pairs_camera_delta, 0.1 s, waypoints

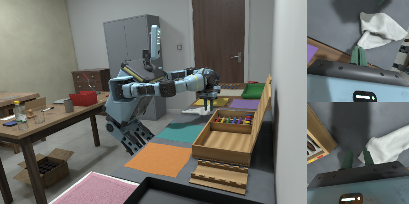R 381 49 1450, 8 97 25, -76 -10 64, 30. L 449 -5 1610, -14 96 -24, -97 -9 23, 2. Base. Camera 495, -9 -96 -25

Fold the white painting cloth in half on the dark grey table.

R: position x=+21 y=+0 z=+16 rotation rx=+0.0 ry=+0.2 rz=-0.1 grip=+1 | L: rotation rx=+0.1 ry=+0.1 rz=+0.0 grip=-2 | base forward=+0 left=+0 turn_left=+0.0
